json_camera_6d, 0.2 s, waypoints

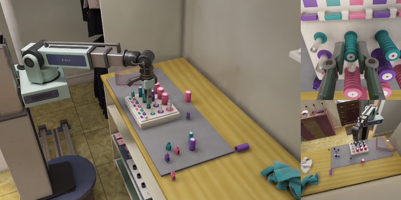R -11 -3 1561, 4 82 57, -37 -52 77, 20. Base. Camera 1854, -3 -82 -57
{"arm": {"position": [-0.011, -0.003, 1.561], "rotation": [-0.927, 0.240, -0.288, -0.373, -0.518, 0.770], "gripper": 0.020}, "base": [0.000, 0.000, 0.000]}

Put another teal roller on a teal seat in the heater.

{"arm": {"position": [-0.011, -0.002, 1.561], "rotation": [-0.925, 0.242, -0.292, -0.378, -0.518, 0.767], "gripper": 0.029}, "base": [0.000, -0.001, 0.000]}
